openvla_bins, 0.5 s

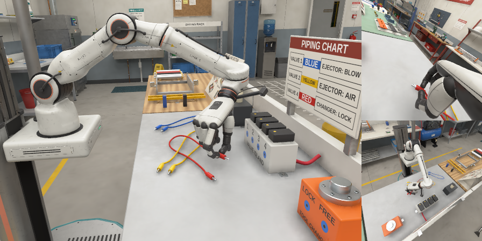R 121 118 853, 4 99 16, -71 14 -69, 0, tips 25 53 154, 26 80 156, 9 64 89, -15 60 79, -32 59 72. Base. Camera 460, -3 -94 -34

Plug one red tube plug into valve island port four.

139 113 125 145 66 91 0 128 128 128 128 128 128 128 128 128 128 128 128 128 128 128 128 128 128
